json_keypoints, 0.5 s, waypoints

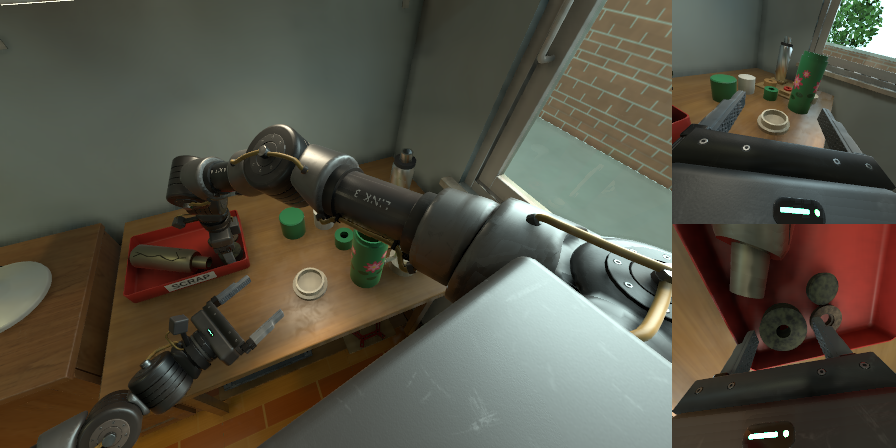R 646 -24 36, 8 3 -100, 98 -19 7, 77. L 410 -42 130, 26 -97 0, -97 -26 0, 102. Base. Camera 116 -41 660, 55 -35 -76, -54 -84 0
{"right": {"points": [636.6, -28.0, 155.9, 598.9, -15.1, 32.8, 693.4, -33.8, 39.8]}, "left": {"points": [379.3, 74.2, 129.6, 351.2, -57.4, 129.5, 468.9, -26.2, 130.0]}, "base": [0.0, 0.0, 0.000]}

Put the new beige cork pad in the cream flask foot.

{"right": {"points": [633.7, -32.6, 186.9, 592.9, -19.4, 63.6, 693.5, -38.3, 71.0]}, "left": {"points": [379.3, 74.1, 129.6, 351.2, -57.5, 129.5, 468.8, -26.3, 130.1]}, "base": [0.1, 0.0, 0.000]}
